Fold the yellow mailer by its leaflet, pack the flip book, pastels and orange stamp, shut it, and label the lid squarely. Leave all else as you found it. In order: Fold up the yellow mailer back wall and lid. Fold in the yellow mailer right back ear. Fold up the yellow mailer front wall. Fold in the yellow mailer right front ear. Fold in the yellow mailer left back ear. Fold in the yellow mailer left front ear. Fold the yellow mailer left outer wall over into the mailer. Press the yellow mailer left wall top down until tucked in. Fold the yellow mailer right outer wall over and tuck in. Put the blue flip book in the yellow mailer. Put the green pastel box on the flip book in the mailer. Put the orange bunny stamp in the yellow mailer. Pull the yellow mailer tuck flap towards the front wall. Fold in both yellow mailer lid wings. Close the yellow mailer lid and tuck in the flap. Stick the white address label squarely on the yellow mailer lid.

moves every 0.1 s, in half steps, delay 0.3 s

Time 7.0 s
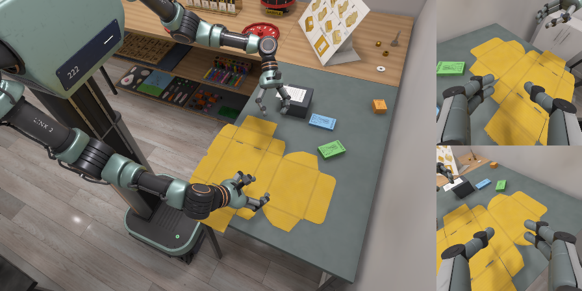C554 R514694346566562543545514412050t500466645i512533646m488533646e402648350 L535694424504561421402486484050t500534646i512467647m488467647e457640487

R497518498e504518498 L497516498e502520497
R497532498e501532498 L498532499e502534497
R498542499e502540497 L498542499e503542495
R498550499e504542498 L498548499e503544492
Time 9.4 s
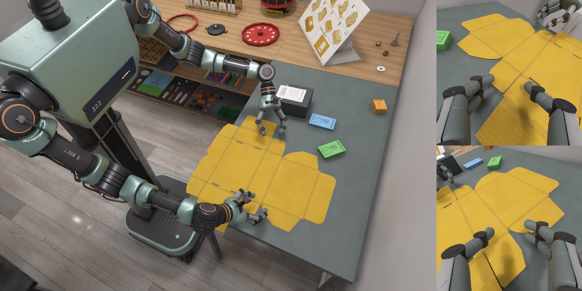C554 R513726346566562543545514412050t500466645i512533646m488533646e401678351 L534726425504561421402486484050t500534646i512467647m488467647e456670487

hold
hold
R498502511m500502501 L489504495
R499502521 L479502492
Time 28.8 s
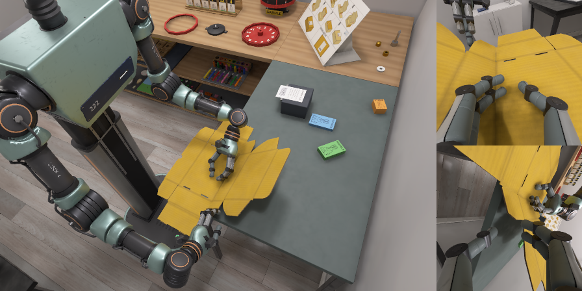C554 R479723331536556575485424564040t500471646i512528647m488528647e390677326 L478731380459552425421522557021t500524647i512484646m488488646e432682456

L485490509t500497499m500496500
L480496513498502499500
L482504513
L489510510500502500500
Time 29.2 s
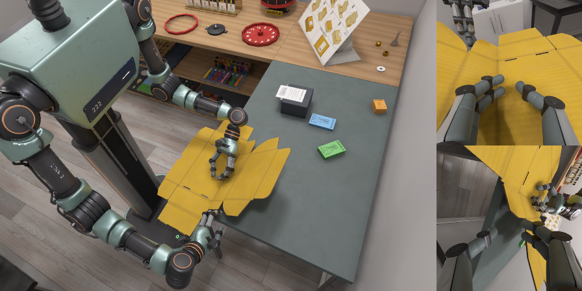C554 R480723331536556575485424564040t500471646i512528647m488528647e390677326 L478730380461553425421522557018t500519646i512484646m488485647e430682456

L495516504
L499516502
L499518502
L498522503m500499501
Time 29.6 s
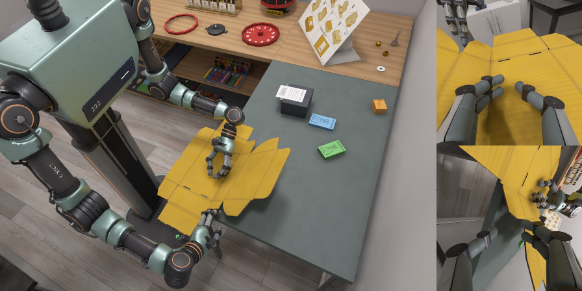C554 R479723331536556575485424564040t500471646i512528647m488528647e390677326 L475731382460553425422522558018t500518646i512484646m488483646e428682458

L498524503m500499502
Lt500501500m500499502
hold
Lt500502500
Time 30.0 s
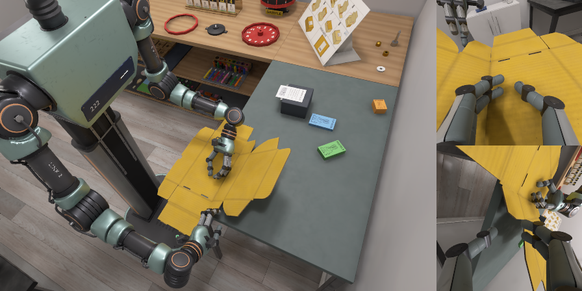C554 R479723331536556575485424564040t500471646i512528647m488528647e390677326 L475732382460552424422524558017t500517645i512484646m488483645e429682458

L499518502
L498508503m500499503
L498498503m500498503
L499488502
L494482501
L487488506t500499500m500500499
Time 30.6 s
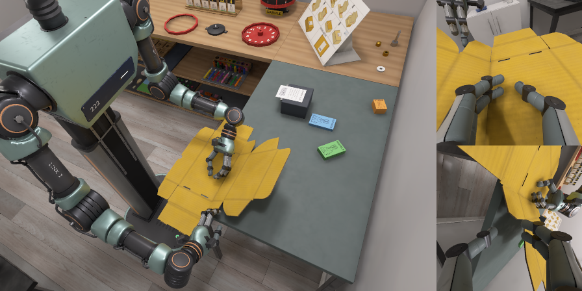C554 R479723331536556575485424564040t500471646i512528647m488528647e390677326 L475732382460552425422524558018t500518645i512484646m488483646e428682458

L482496510
L484502511
L487506509m500501499
L494510506
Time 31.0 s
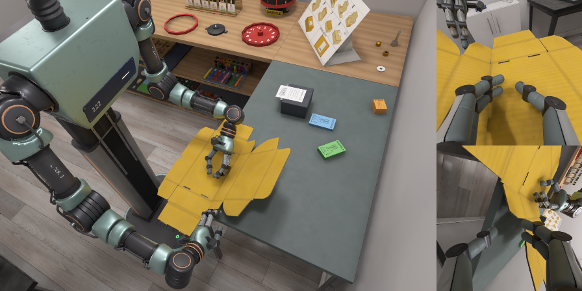C554 R480723331536556575485424564040t500471646i512528647m488528647e390677326 L474729383460553425422522558019t500519645i512484646m488482648e426682459

L499512502
L500512500
L500510500
L506510499m500499501
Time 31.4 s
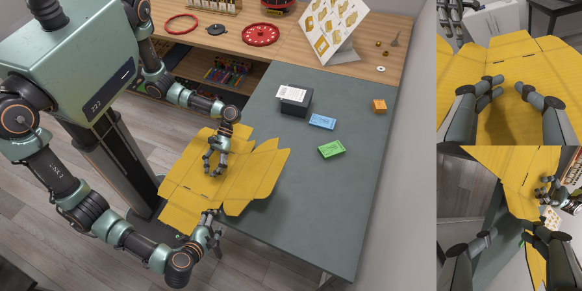C554 R479723331536556575485424564040t500471646i512528647m488528647e390677326 L471731384460553425422522558018t500518645i512484646m488483647e424682460

L510510495m500498501
L516510494m500497502
L518510495m500494503
L518510495m500492504
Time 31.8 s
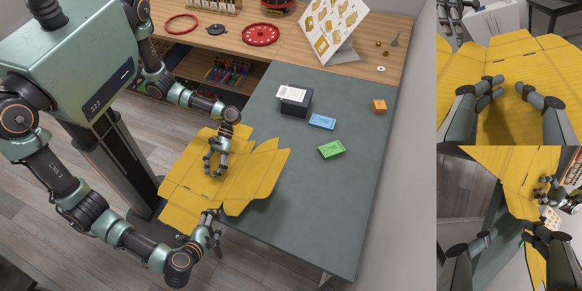C554 R479723331536556575485424564040t500471646i512528647m488528647e390677326 L472732384460552425422523558016t500518645i512484646m488485645e426682460

L515510495m500490504
Lm500488505
Lm500487505
L501514503m500486505
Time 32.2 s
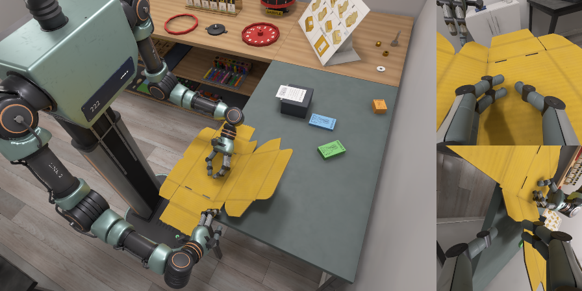C554 R479723331536556575485424564040t500471646i512528647m488528647e390677326 L475731382459552425422523558014t500518645i512484646m488489644e429682458

L499518502m500485506
L499522502m500484506
L499524502m500483506
Lm500482506
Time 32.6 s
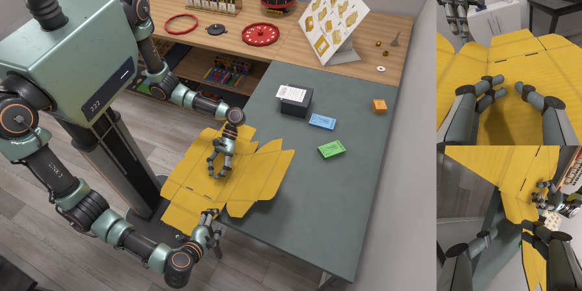C554 R479723331536556575485424564040t500471646i512528647m488528647e390677326 L476731382459552425422523558015t500518645i512484646m488489644e429682458

Lm500481506
Lm500481506
Lm500480507
R504504509502504504500 Lt500501501m500480507
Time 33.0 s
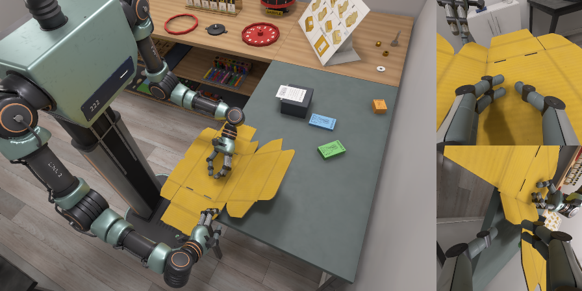C554 R479723332536556575485424564040t500471646i512528647m488528647e390677326 L475732382460552424422524558016t500518645i512484646m488487644e429682458

R503510533507512514500 Lm500479507
R498510551510518521500 Lm500478507
R490500553510518518500 Lm500477507
R483486546507514514500 Lt500502500m500477507
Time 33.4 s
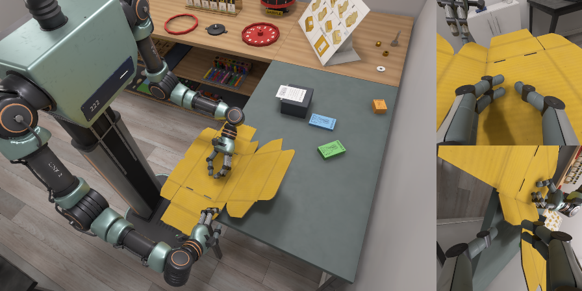C554 R479723333536556574489423563040t500471646i512528647m488528647e390677326 L475732382460552424422524558016t500517645i512484646m488486645e429682458

R475472539505510508500 Lm500476507
R476462542504510505500 L503524495m500476507
R488464549504512505500 Lm500475507
R506472554504514505500
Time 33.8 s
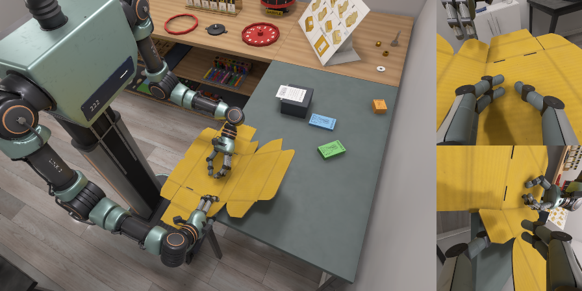C554 R475722344538556573506419559041t500471646i512528647m488528647e384680335 L475732383460552424422524558016t500518645i512484646m488485645e429682458

R522482555506514506500 Lm500474507
R536494551506512506500t500502499 Lm500474506
R545506545505508508500 Lm500473506
R534508522505506508500t500502499
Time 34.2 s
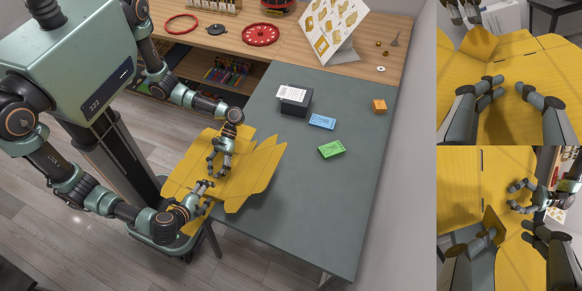C554 R473715355544556570514419556042t500469646i512528647m488528647e376682345 L475732383460552424422524558017t500518645i512484646m488485646e429682458

R495500475506506509500 Lm500473506
R461498439508506510500t500501500 Lt500501501
R450510430507502507500
R447520449506502502500t500500501 Lm500503499
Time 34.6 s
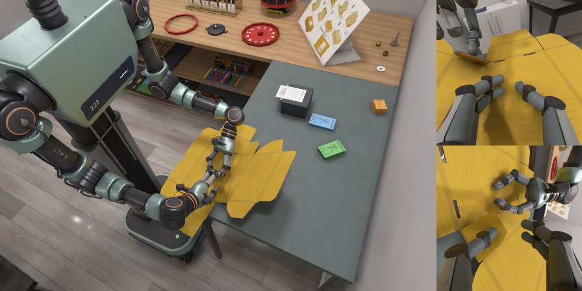C554 R479715363545556570522418552040t500471645i512528647m488528647e382682356 L475732383460551424422524558018t500518645i512484646m488484646e429682458

R429520488507506493500t500499501 Lt500503502m500519496
R410518518506510487500 Lm500521495
R400516531505512484500 Lm500517495
R405514534505512484500 Lt500501502m500515495
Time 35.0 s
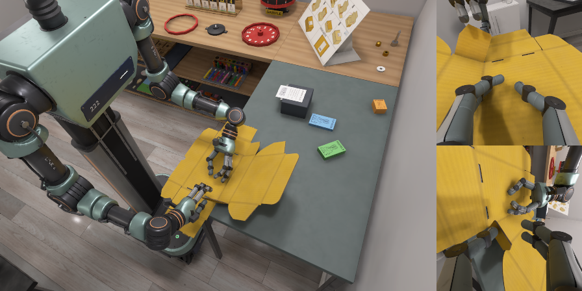C554 R468717351545554571526416548039t500472645i512528647m488528647e372682343 L475732383458552425422522559027t500518645i512484646m488464652e430682458

R404514538509512487500 Lm500514496
R411512543511512490500 Lm500513496
R411512550514514493500 Lm500512496
R414510552515514495500 Lm500512496
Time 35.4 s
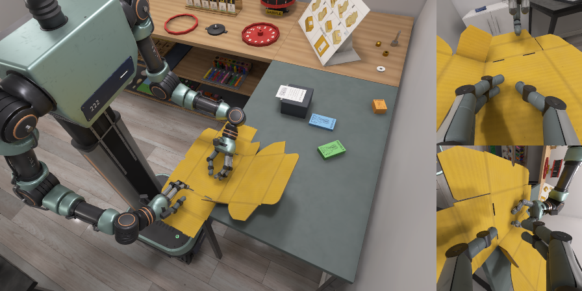C554 R446720358557546568520412542040t500471646i512528647m488528647e345676346 L476732382459552425422522558021t500519645i512484646m488477647e430682458

R418510554515514495500 Lm500511497
R429520555518516495500 Lt500500501
R452544545524520489500
R485558535523522486500 Lm500510498
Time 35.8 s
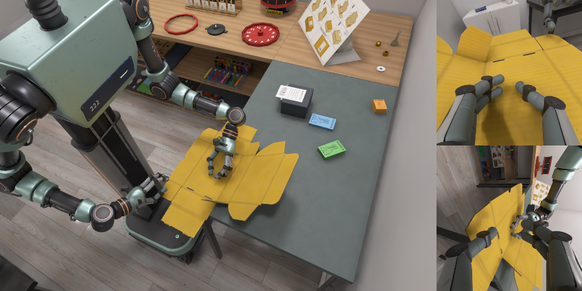C554 R427722369566536566520407531040t500471646i512528647m488528647e325665353 L476732382459552425422522558019t500519646i512484646m488482646e430682458

R518552535516516489500
R545536534509510494500
R561516523504506498500 Lt500499501
R565500513502504501500
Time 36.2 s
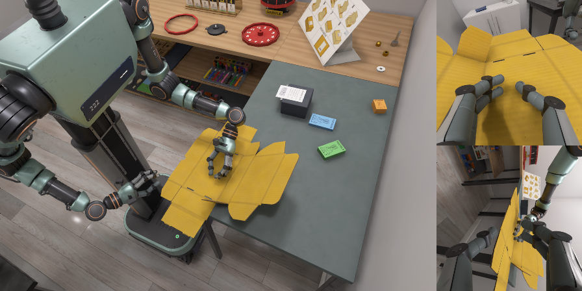C554 R418731379578520559515402513040t500471646i512528647m488528647e322661365 L476732382459552425422523558019t500519646i512484646m488483646e430682458

R555484507498502503500 Lm500509498
R540468504497500505500 Lt500499500
R529450499492498512500
R527438491489492517500 Lt500498500
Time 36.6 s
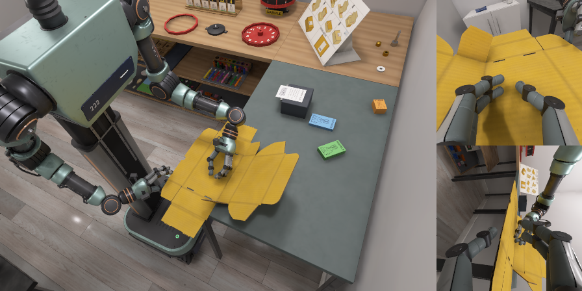C554 R430733384581517556514402510040t500471646i512528647m488528647e332666373 L476732382459552425422523558019t500519646i512484646m488483646e430682458

R537440483489486517500t500503499 Lm500508498
R551450476488484516500t500507499 Lt500498500
R565464468486484515500t500508498
R569482466487486513500t500508498 Lt500498499
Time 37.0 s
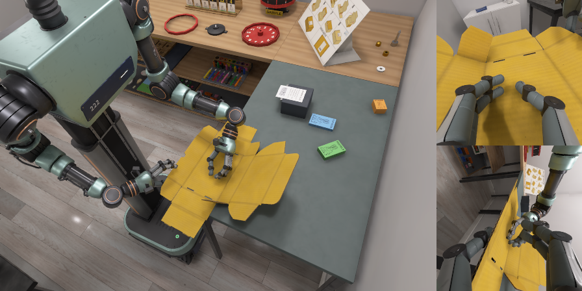C554 R435723384576528558522404517046t500465647i512528647m488528647e332663379 L476732382459552425422523558018t500519646i512484646m488484646e430682458

R565500468491490511500t500507498
R555508473493494507500t500506499 Lm500508498
R534506484495498504500t500506499
Rt500503500
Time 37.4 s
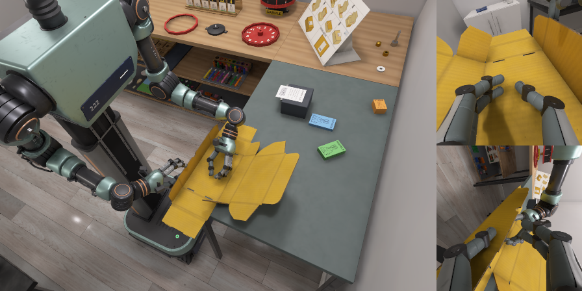C554 R447717379566542562531409529042t500469645i512528647m488528647e340669377 L476732382460552424422524558017t500518646i512484646m488484646e430682458

Rt500500501 Lt500501500m500505500
hold
Rt500498501
R491500504502502497500t500497501 Lm500504501
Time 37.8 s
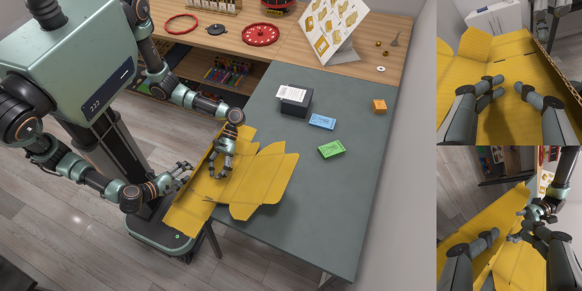C554 R452718376563546562533411532035t500476644i512528647m488528647e347673375 L476732381461552424422525557015t500517645i512484646m488485645e430682458

R454496513508506488500t500496501 Lt500502501
R423498513511510486500t500495501 Lm500503501
R413510492509512489500t500495501 Lm500502502
R427518465501506498500
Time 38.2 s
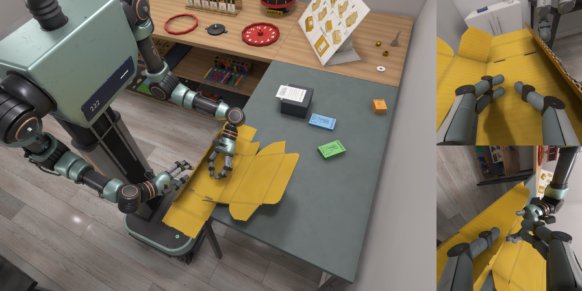C554 R450718377565544562532410530036t500476645i512528647m488528647e345672375 L476732381461552424422525557016t500517645i512484646m488485645e430682458

R453518444488494516500t500499500 Lt500502501m500502502
R489508439484488525500 Lm500502501
R530492453493494519500 Lt500503500m500501501
R558482473504498512500
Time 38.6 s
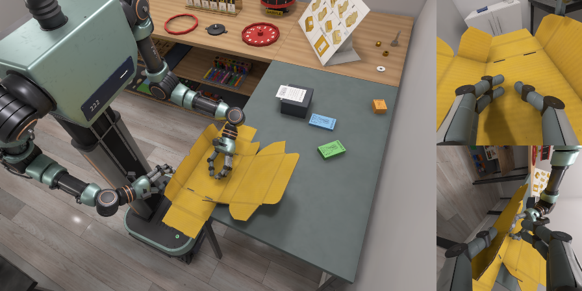C554 R433720373570540560530408526041t500470646i512528647m488528647e328664369 L476732382461552424422525557016t500517645i512484646m488485646e430682458

R568480494510490514500
R570482509515482517500t500501500 Lt500502501m500500502
R562488525516478520500 Lm500499502
R552492541517480522500
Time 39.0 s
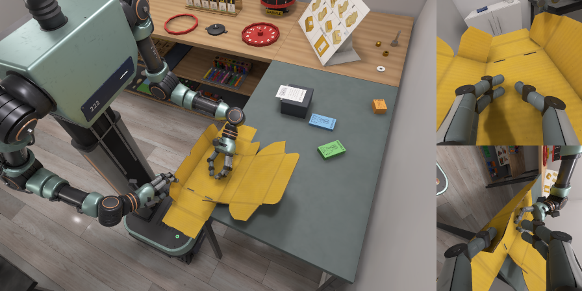C554 R439718365560550562540414531041t500470646i512528647m488528647e331669357 L476732382461552424422525557017t500518645i512484646m488485646e430682458

R540496552516490527500t500502500
R528500542518502528500 Lt500503501m500498502
R511502505516512527500t500502499
R499504468513518525500 Lm500498502
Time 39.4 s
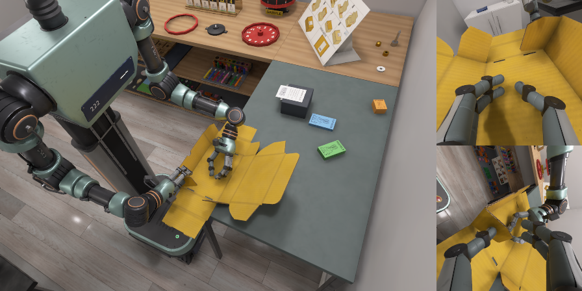C554 R451716372543550575549417527042t500470646i512528647m488528647e352678360 L476732382461552424422525558017t500518645i512484646m488485646e430682458

R493504455512522522500 Lm500497502
R491506459513526520500
R485508464513526518500 Lt500503502m500497503
R482508469511528516500t500499501
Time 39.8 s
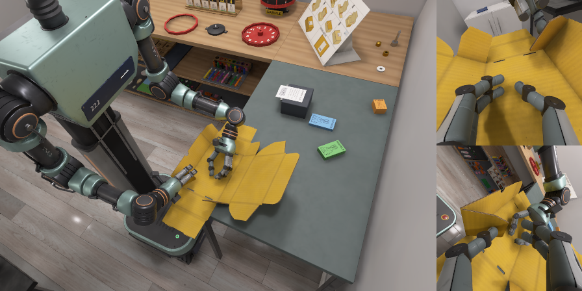C554 R452716372540550576566427513039t500472645i512528647m488528647e358680362 L476732382460552424422525557017t500518645i512484646m488484646e430682458

R481508471511528516500 Lm500496503
R486508470515526517500 Lt500504501
R500504467523520517500
R515500465532514520500 Lt500505501
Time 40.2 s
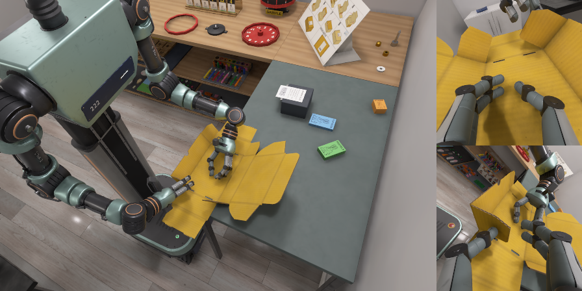C554 R449717364549550572577436493040t500472645i512528647m488528647e350678354 L476732382460552424422525558016t500517646i512484646m488484646e430682458

R528496463541508521500
R535494463545504522500
R539492461545502522500 Lm500495502
R539492461545504522500 Lt500505501m500495503
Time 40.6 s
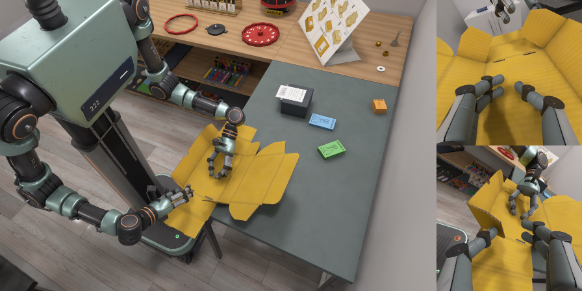C554 R450718358551543574583452471040t500471646i512528647m488528647e347677345 L476732382461552424422525557017t500517645i512484646m488484646e430682458

R538492463547504523500 Lm500494503
R537492464545504522500
R537492464545504522500 Lt500505502
R533494471539502518500
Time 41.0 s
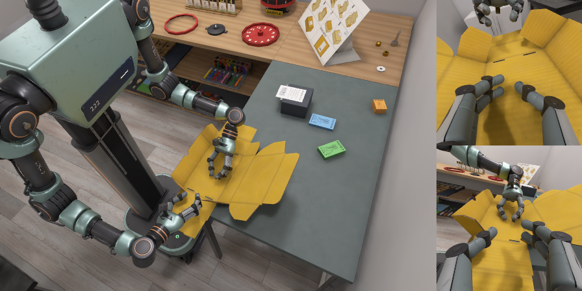C554 R457716350548524585587479456040t500471646i512528647m488528647e360679335 L476732382460552424422525558017t500518645i512484646m488484646e430682458

R520496484522502510500 Lm500493503
hold
Lm500493504
Lt500506502
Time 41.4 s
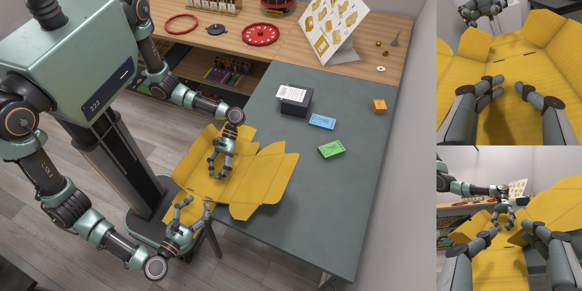C554 R464713343548504588588506452040t500471646i512528647m488528647e374679330 L476732382460552424422525558017t500518645i512484646m488484646e430682458

Lm500493504
Lm500492504
R502504497
hold
hold
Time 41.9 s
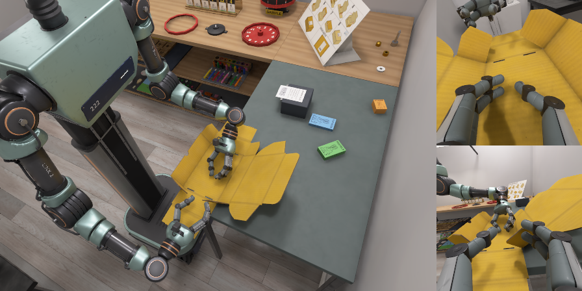C554 R464713343548504588587506452040t500471646i512528647m488528647e375679329 L476732382460552424422525558017t500518646i512484646m488484646e430682458

Lm500491503
hold
R503500499t500498500i500502500m500502500 Lt500507501m500490503
R515500514502498501500t500489500i500510500m500510500
R529502533t500481500i500519500m500518500 Lm500490504
R539502551501498503500t500475500i500525500m500525500 Lt500507502
R537502564501500503500t500474500i500527500m500526500
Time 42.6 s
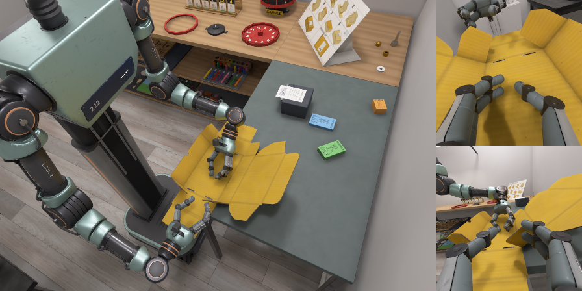C554 R464714343548504588587506452040t500471646i512528647m488528647e375679329 L476732382460552424422525558017t500517645i512484646m488484646e430682458

R515502555502500504500t500473499i500527499m500531498
R486506536503500507500t500482500i500517500m500523498
R467502526501500503500t500491500i500512499m500518497
R457498522498500496500t500495499m500506499 Lt500507503m500489505
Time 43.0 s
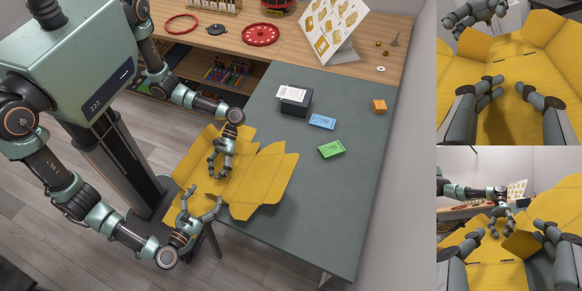C554 R471714353547503588588508453090t500446646i512553647m488553647e380681336 L476732382460552424422525558017t500518645i512484646m488484646e430682458

R455500521t500496499m500499501
R454504523t500498499m500494503
R462510518500500500500m500493504
R473516513498500496500m500492504 Lm500488504
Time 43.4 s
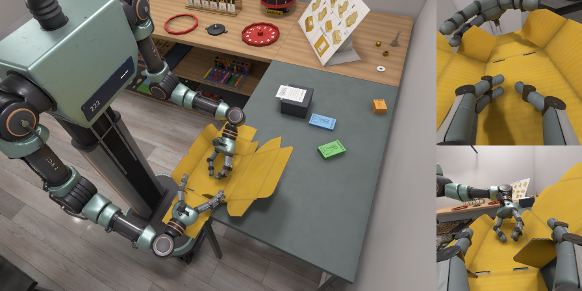C554 R466714360547504588588508453126t500428646i512572647m488581643e373682342 L476732382460552424422525558017t500518645i512484646m488484646e430682458

R486518507495498492500m500493503
R493518503495498490500t500502500i500497500m500493501
R500516500495498492500t500503501i500497501m500497501
R504512498498500496500t500509503i500494502m500494502
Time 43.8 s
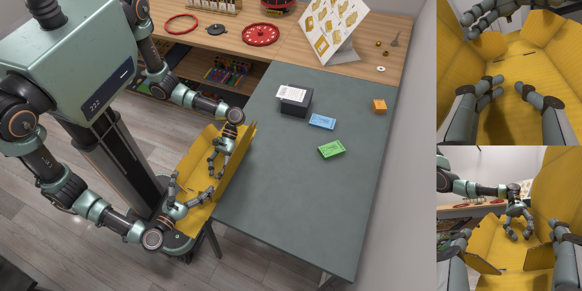C554 R458714364548504588588503452126t500426645i512573646m488576646e365681345 L476732382460552424422525557017t500518646i512484646m488483647e430682458

R507512497t500518505i500487504m500488504
R509512496498500499500t500526505i500481504m500480505 Lt500508501
R509514496t500525503i500482503m500480504 Lm500488504
R509514496499500497500t500518501i500486501m500484502
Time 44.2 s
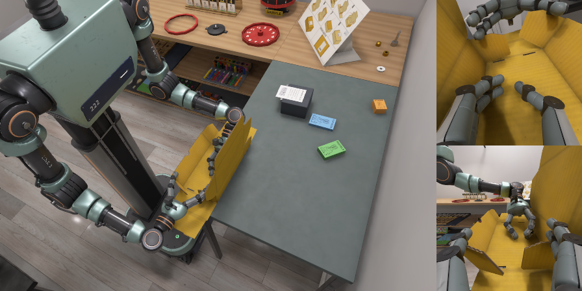C554 R457716365547504588588496453126t500428646i512570647m488572647e365681346 L476732382460552424422525557017t500517646i512484646m488483647e430682458

R508514498t500511499i500491500m500488500 Lt500507502
R506514499499500497500t500508498i500493499m500491499 Lt500506502
R506512499498500499500t500507497i500493498m500491498
R506512499t500505496i500494497m500491497
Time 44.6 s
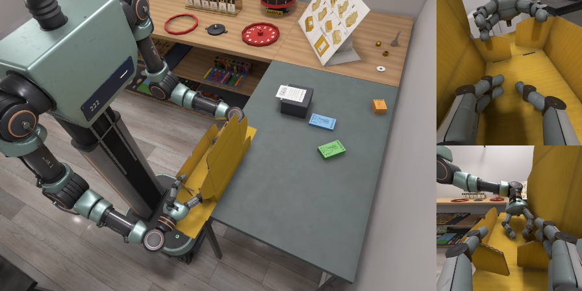C554 R458716365547504588588495453079t500456651i512550651m488554652e367681345 L476732382460552424422525557018t500519645i512484646m488483647e430682458

R506514499t500499497i500498497m500494497 Lt500506502
R506514499t500492499i500504498m500499498
R506514499501500503500t500489500i500507499m500503499
R506516499t500494500i500502499m500499499 Lt500506502
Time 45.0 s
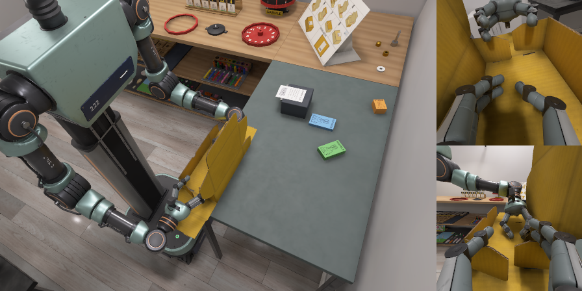C554 R459717365547503588588492453061t500465648i512541649m488546650e368682345 L476732382461552424422525557018t500518645i512484646m488483647e430682458

Rt500489499i500506499m500506499
R504518498t500494499i500501499m500502499
R506520499499500502500t500489499i500505500m500508499 Lt500505502
Rt500493499i500501500m500506499 L498522499
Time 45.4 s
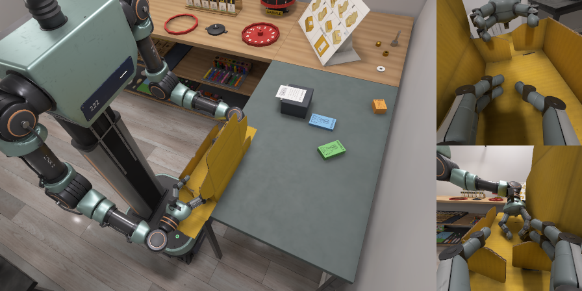C554 R460717365548503588588492453068t500459646i512545647m488543647e369682345 L476732382461552424422525557018t500518645i512484646m488483647e430682458

R503522499t500493499m500507499 L501504506
R503524499i500499500m500506500 L507480514
R501524498501500503500t500494500m500506500 L515458536503498502500t500505502m500495501
Rt500495500m500507500 L519450562502496504500t500499499m500507497
